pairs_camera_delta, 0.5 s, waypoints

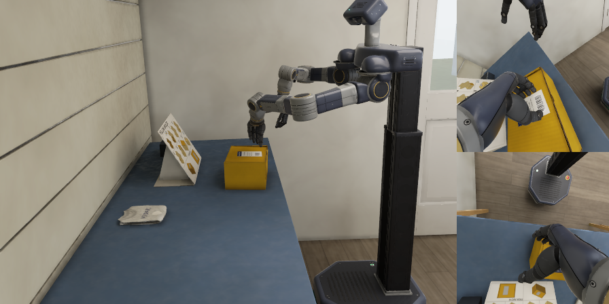R 221 -176 2193, -63 53 57, 58 81 -10, 91, tips 15 -6 124, 21 100 126, 4 99 125, -13 99 122, -27 97 106. L 147 -45 2023, 5 96 29, 1 29 -96, 44, tips 15 -18 125, 21 -76 126, 4 -77 126, -13 -76 122, -28 -78 110. Base. Camera 728, -4 -96 -29

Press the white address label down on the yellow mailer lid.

R: position x=+0 y=+0 z=+0 thumb thumb_x=+0 thumb_y=+0 thumb_z=+0 index index_x=+0 index_y=+0 index_z=+0 middle middle_x=+0 middle_y=+0 middle_z=+0 ring ring_x=+0 ring_y=+0 ring_z=+0 little little_x=-1 little_y=+3 little_z=-2 | L: position x=+23 y=-22 z=-63 rotation rx=-0.5 ry=-7.0 rz=-2.5 grip=+14 thumb thumb_x=+0 thumb_y=+8 thumb_z=+0 index index_x=+0 index_y=-7 index_z=+0 middle middle_x=+0 middle_y=-7 middle_z=+0 ring ring_x=+0 ring_y=-6 ring_z=+0 little little_x=+0 little_y=-7 little_z=+0
